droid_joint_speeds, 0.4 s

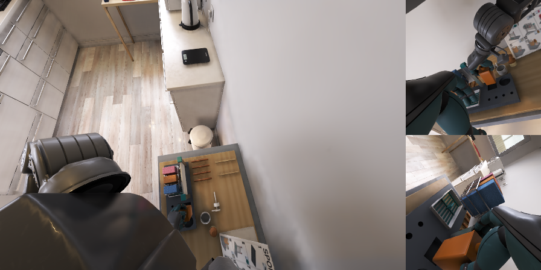R joints -27 32 -83 121 -69 -60 33, 62 27 144, 44 -13 -89, 52 85 13, 45, tips 16 15 124, 23 75 125, 7 75 126, -10 42 56. L joints -43 45 -106 117 -97 -99 101, -164 117 230, 14 1 -99, -98 14 -14, 52, tips 15 -13 125, 23 -81 126, 7 -80 125, -10 -40 66. Torso joints 707. Base. Camera 197 45 887, 25 30 -92, 77 -64 0

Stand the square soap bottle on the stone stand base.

[0.04, -0.05, 0.01, -0.12, 0.01, 0.07, 0.02, 0.68, 0.000, 0.000, 0.000, 0.000, 0.000, 0.000, 0.000, 0.000, 0.000, 0.000, 0.000, 0.000, 0.00, 0.00, 0.00, 0.00, 0.00, 0.00, 0.00, 0.46, 0.000, 0.000, 0.000, 0.000, 0.000, 0.000, 0.000, 0.000, 0.000, 0.000, 0.000, 0.000, 0.000, 0.000, 0.000, 0.000]
